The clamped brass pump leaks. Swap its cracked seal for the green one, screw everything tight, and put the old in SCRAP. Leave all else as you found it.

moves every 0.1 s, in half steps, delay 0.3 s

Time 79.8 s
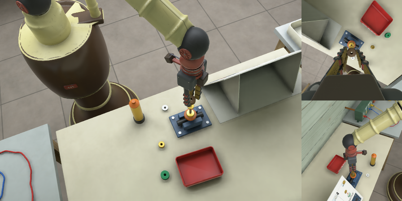C559 R513696362500600500441500419031e435578414

R509510405498514499500
R509524407498514499500
R508538415498514499500
R507552419498514499500
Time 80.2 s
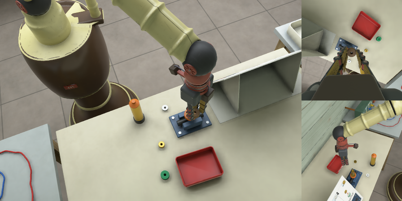C559 R515693345500600501434501425031e437584406

R506564429496512499500
R505574441497512497500
R504582457497514497500
R501586469498514499500
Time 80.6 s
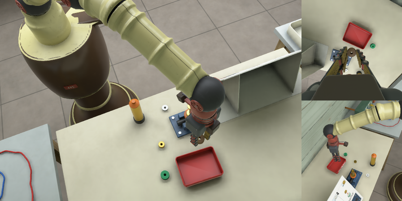C559 R517703326499600501426500432031e442600394

R501578482498510499500
R500566492499508498500
R500544500
R499528504
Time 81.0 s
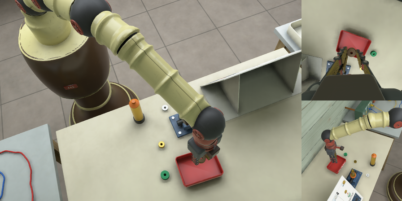C559 R518719317499600501421500439031e445617386

R499510502498500499500
R498502501
hold
hold
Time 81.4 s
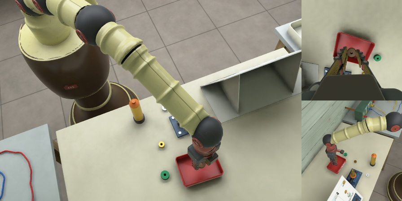C559 R518731316500600500418500442031e447624384

R497514503
R499530504
R499540502
R499536502
R498526501
